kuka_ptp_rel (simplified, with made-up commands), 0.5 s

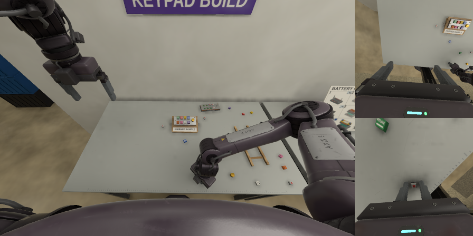R joints 80 31 -124 121 -59 -28 45, 267 -114 16, 0 0 -100, -76 -65 0, 30. L joints -17 141 35 108 -78 48 137, 432 276 431, 0 0 -100, 0 -100 0, 110. Torso joints 850. Base. Head 0 51. Camera 131 1 695, 62 0 -78, 0 -100 0

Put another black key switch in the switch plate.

R: PTP_REL {A1 -0.02, A2 0.13, A3 -0.08, A4 -0.04, A5 0.13, A6 -0.04, A7 -0.20}
R: GRIP(0.0)
